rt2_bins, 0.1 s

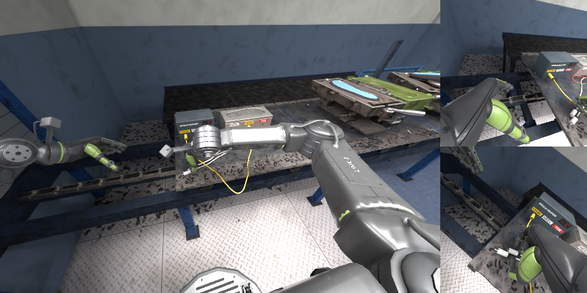R 487 -8 42, -2 13 -99, 98 18 0, 10, tips 17 29 106, 17 65 108, 6 43 74, -10 40 66, -22 39 59. L 546 226 102, -5 -67 -74, -100 -3 9, 96, tips 15 12 123, 21 -106 124, 4 -106 125, -13 -107 122, -28 -104 102. Base. Camera 101 -19 474, 72 -20 -67, -27 -96 0

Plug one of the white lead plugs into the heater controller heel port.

0 127 129 124 125 128 133 227 128 128 128 128 128 128 128 128 128 128 128 128 128 128 128 128 128 128 128 128 128 0 128 128 128 128 128 128 128 128 128 128 128 128 128 128 128 128 128 128
